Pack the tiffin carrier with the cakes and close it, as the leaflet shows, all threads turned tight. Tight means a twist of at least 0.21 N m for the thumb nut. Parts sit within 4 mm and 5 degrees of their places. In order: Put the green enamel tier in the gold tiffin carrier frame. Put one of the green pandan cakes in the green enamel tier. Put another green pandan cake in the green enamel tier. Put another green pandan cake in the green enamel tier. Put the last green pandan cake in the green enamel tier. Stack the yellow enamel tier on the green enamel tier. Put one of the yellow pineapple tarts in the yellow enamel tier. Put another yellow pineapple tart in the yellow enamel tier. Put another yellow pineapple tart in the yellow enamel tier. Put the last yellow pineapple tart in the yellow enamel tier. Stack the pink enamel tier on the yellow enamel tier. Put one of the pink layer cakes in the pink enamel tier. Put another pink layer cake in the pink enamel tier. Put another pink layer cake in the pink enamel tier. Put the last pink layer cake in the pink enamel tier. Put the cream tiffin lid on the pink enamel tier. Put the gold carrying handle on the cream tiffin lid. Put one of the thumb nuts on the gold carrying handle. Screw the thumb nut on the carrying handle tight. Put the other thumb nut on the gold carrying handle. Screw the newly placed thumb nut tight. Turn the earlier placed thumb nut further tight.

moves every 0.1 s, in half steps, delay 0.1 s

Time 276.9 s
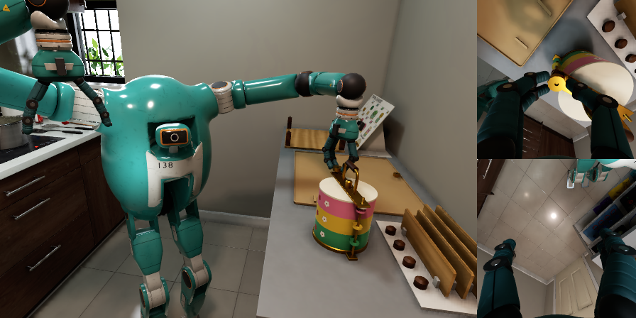C519 R410536405500600501582500557126t500425646i512574647m488574647e343510406 L577577457500600500556500417024t500523645i512481646m488482646e563527530

L500500500500398500500t500501499
L500500500500394500500i500498500m500497500
L500500500502392501500t500501500i500498500m500497500
L500500500502392501500e498490499
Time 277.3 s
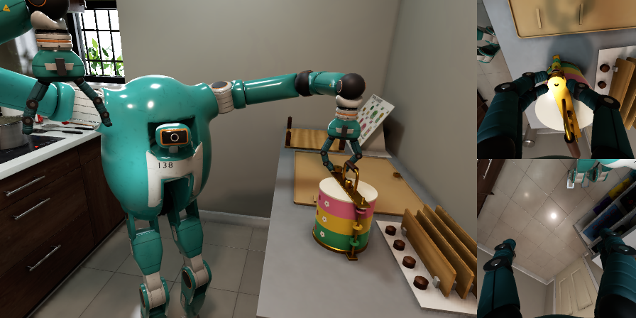C519 R411537405500600501582500557126t500425646i512574647m488574647e343510406 L577577458500600499598500480028t500524644i512479646m488479646e563526530

L500500500500394500500i500498501m500498501
L500500500500394500500
L500498500500394500500
L500500500500400500500
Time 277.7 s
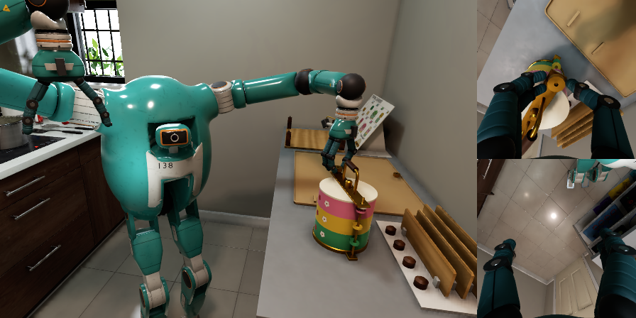C519 R410536405500600501582500557126t500425646i512574647m488574647e343510406 L577577457500600500582500557031t500524645i512476647m488477647e563525530

L500500500500438500500
L500500500500478500500
hold
hold
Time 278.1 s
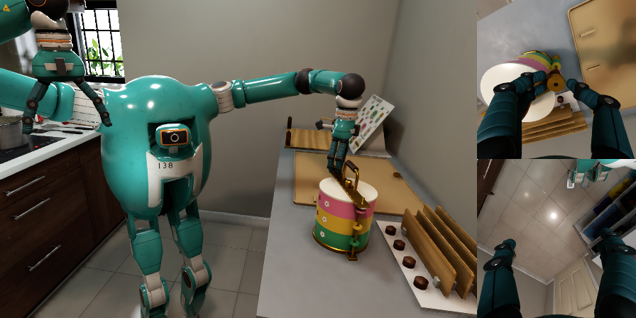C519 R411536405500600501582500557126t500425646i512574647m488574647e343510406 L577577457500600500555500584031t500524645i512476647m488477647e563525530

Lt500497501i500505500m500505500
Lt500496501i500506500m500506500
Li500506500
Lt500496499i500503499m500503499
L500500500500506500500t500487496i500510497m500510497
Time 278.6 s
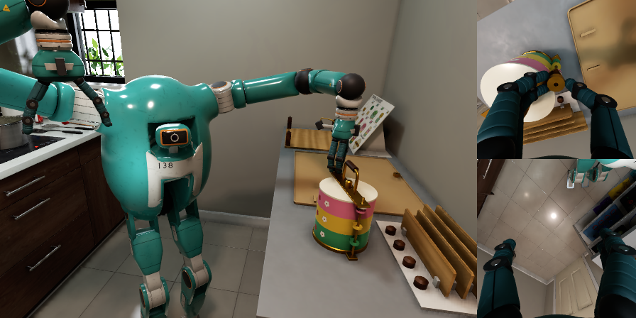C519 R411536405500600501582500557126t500425646i512574647m488574647e343510406 L577577457500600500555500584023t500521646i512481647m488481647e563525530

L500500500500540500500t500486495i500511496m500511496
L500498500500578500500
L500498500500594500500t500490496i500507498m500509497
L500498500500596500500t500491497i500506498m500507498e498498499
